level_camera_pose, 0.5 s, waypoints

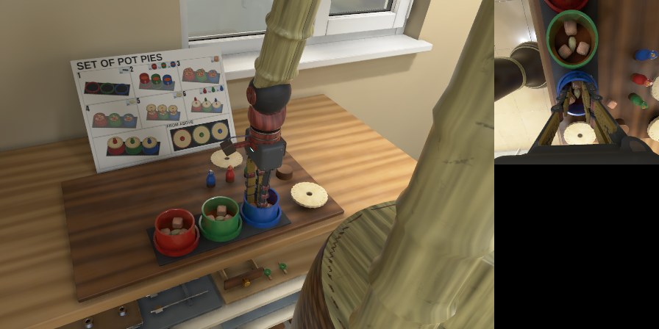R 59 587 655, 0 100 0, -39 0 92, 23. Base. Camera 651, 3 59 80, 100 -6 0
R515647414500600500461500592023 B500500500

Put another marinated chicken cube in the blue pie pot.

R515628414499600500452499588033
